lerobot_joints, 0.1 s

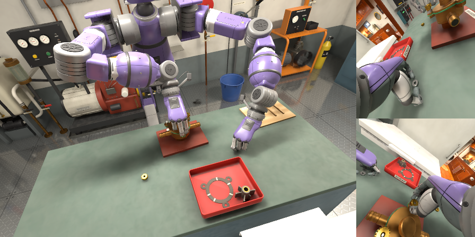R joints 120 19 -113 117 -132 81 -67, 464 6 112, 0 1 -100, 100 -9 0, 17, tips 15 30 124, 24 62 125, 6 62 125, -10 40 60. L joints 100 52 -106 79 120 -32 -55, 538 221 -5, 0 0 -100, -50 87 0, 15, tips 17 -25 106, 17 -68 107, 7 -43 75, -10 -40 66. Torso joints 434. Base. Camera 952 -94 607, -74 14 -66, 28 95 -12
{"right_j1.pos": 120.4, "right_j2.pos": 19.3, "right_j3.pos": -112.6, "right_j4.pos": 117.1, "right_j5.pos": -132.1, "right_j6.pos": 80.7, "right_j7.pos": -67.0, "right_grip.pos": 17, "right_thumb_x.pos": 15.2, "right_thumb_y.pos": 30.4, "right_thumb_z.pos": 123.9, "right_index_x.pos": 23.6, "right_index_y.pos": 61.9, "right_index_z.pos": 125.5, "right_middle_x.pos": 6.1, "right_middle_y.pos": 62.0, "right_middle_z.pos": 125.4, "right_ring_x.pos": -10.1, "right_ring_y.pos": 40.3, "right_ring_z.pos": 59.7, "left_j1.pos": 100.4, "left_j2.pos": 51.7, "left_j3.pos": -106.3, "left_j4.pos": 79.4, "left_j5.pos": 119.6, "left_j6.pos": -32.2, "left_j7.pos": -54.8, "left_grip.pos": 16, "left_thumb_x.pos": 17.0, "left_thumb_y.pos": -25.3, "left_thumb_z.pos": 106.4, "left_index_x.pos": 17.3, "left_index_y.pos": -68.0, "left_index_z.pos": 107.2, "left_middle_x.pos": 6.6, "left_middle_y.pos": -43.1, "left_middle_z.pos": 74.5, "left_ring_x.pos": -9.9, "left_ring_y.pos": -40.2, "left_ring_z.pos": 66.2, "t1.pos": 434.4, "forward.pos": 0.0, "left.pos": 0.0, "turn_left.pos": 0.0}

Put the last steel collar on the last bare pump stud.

{"right_j1.pos": 117.7, "right_j2.pos": 11.0, "right_j3.pos": -108.8, "right_j4.pos": 108.2, "right_j5.pos": -121.2, "right_j6.pos": 97.3, "right_j7.pos": -46.2, "right_grip.pos": 2, "right_thumb_x.pos": 17.0, "right_thumb_y.pos": 49.8, "right_thumb_z.pos": 117.8, "right_index_x.pos": 21.9, "right_index_y.pos": 52.2, "right_index_z.pos": 122.3, "right_middle_x.pos": 5.7, "right_middle_y.pos": 52.0, "right_middle_z.pos": 121.3, "right_ring_x.pos": -10.1, "right_ring_y.pos": 40.7, "right_ring_z.pos": 58.4, "left_j1.pos": 100.5, "left_j2.pos": 51.7, "left_j3.pos": -106.5, "left_j4.pos": 79.6, "left_j5.pos": 119.5, "left_j6.pos": -32.2, "left_j7.pos": -54.6, "left_grip.pos": 17, "left_thumb_x.pos": 17.0, "left_thumb_y.pos": -24.5, "left_thumb_z.pos": 106.4, "left_index_x.pos": 16.7, "left_index_y.pos": -68.2, "left_index_z.pos": 107.3, "left_middle_x.pos": 6.6, "left_middle_y.pos": -43.1, "left_middle_z.pos": 74.6, "left_ring_x.pos": -9.9, "left_ring_y.pos": -40.2, "left_ring_z.pos": 66.3, "t1.pos": 433.9, "forward.pos": -0.1, "left.pos": 0.0, "turn_left.pos": 0.0}
